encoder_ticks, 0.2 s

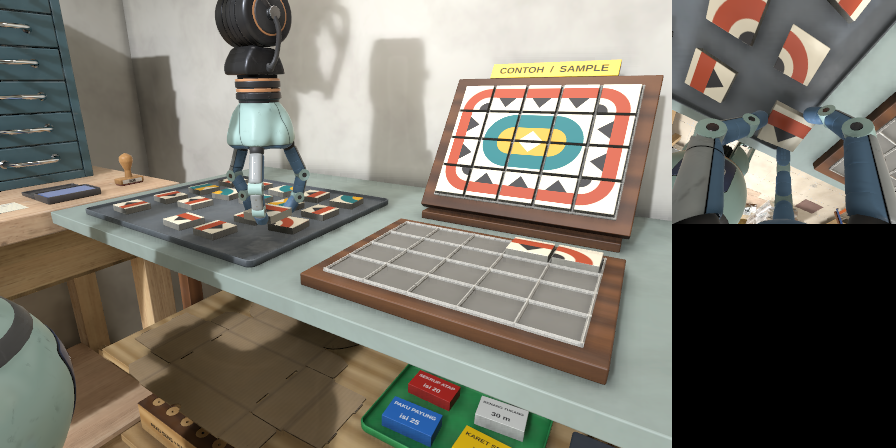R joints 10 15 127 3 31 74, 358 -64 61, 1 1 -100, 5 -100 0, 48, tips 0 -28 145, 30 16 146, -29 16 146. Torso joints 288. Base. Camera -68 -480 229, 78 54 -31, 56 -83 -1
2164,2215,3497,2084,2398,2893,48,0,-28,145,30,16,146,-29,16,146,288,0,0,2048

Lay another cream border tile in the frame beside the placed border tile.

2228,2239,3430,2095,2443,2827,33,0,-11,138,0,4,133,0,4,133,288,0,0,2048
